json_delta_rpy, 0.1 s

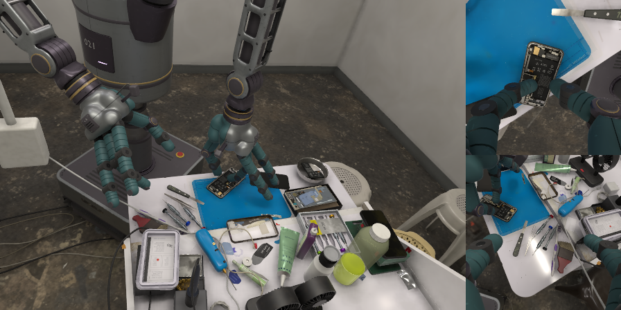R 434 483 161, -14 75 -64, 95 29 13, 149, tips 0 -90 232, 37 164 206, 0 87 234, -37 164 207. L 233 613 29, 1 0 -100, 10 -99 0, 21, tips 0 26 232, 37 -165 206, 0 -23 234, -37 -164 207. Camera 921 880 789, -69 -25 -67, -47 87 16

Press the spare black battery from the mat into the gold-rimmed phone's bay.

{"right": {"position": {"x": -0.1, "y": 0.1, "z": 0.0}}, "left": {"position": {"x": -0.5, "y": 0.3, "z": 0.8}, "rotation": {"roll": -0.4, "pitch": 0.0, "yaw": 10.8}, "grip": 0.00, "thumb": {"thumb_x": 0.0, "thumb_y": -10.1, "thumb_z": -3.0}, "index": {"index_x": 0.0, "index_y": 4.0, "index_z": 3.0}, "middle": {"middle_x": 0.0, "middle_y": 14.1, "middle_z": -5.0}, "ring": {"ring_x": 0.0, "ring_y": 6.0, "ring_z": 5.0}}}
